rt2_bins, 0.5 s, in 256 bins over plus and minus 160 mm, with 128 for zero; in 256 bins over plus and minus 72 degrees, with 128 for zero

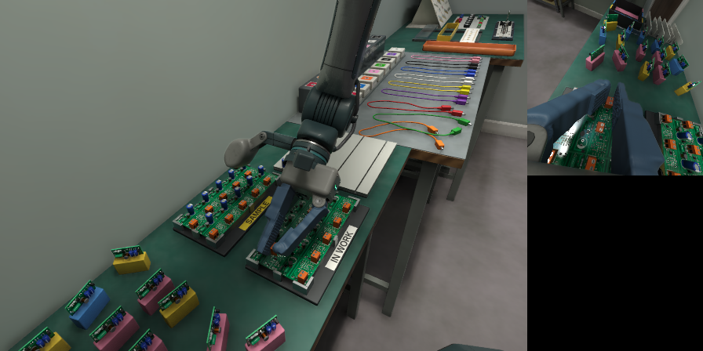R 505 301 60, -10 82 -57, 99 14 4, 9. Base. Camera 285 518 424, 57 -57 -59, -75 -65 -9

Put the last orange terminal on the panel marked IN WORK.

0 127 132 122 130 131 126 254 128 128 128
